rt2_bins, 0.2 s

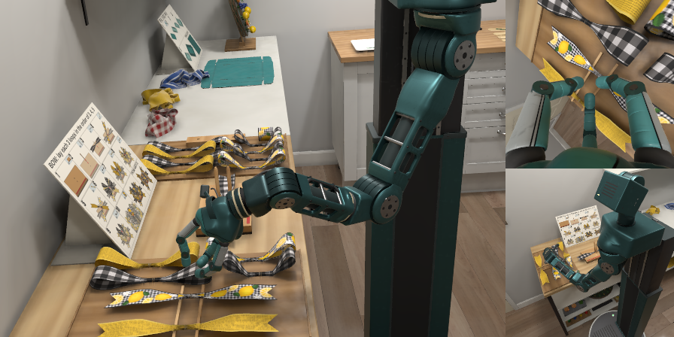R 309 -538 958, 0 -51 -86, 1 86 -51, 23, tips 0 -19 151, 17 10 151, -17 10 151. Base. Camera 1305 -369 1633, -90 -4 -42, -1 100 -7

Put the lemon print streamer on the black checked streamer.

0 128 128 124 128 128 128 214 128 127 129 129 129 129 127 129 129 128 128 128
